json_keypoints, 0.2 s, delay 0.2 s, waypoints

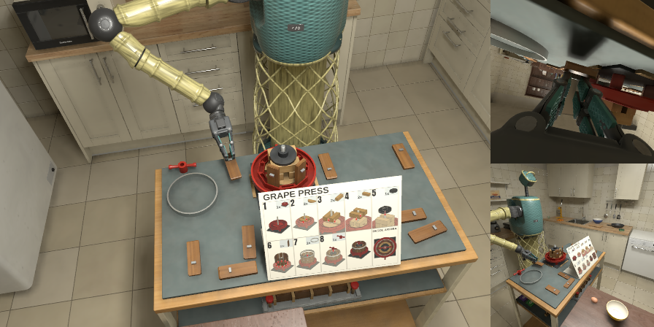R 572 -235 943, 87 36 -33, -38 92 0, 15. Base. Camera 1598 35 2110, -64 -13 -76, -11 99 -8
{"arm": {"points": [466.7, -278.2, 982.2, 578.2, -250.8, 943.2, 564.8, -218.6, 943.2]}, "base": [0.0, 0.0, 0.000]}

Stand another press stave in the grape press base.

{"arm": {"points": [470.4, -291.4, 1020.5, 562.5, -235.5, 965.9, 545.5, -214.3, 965.8]}}
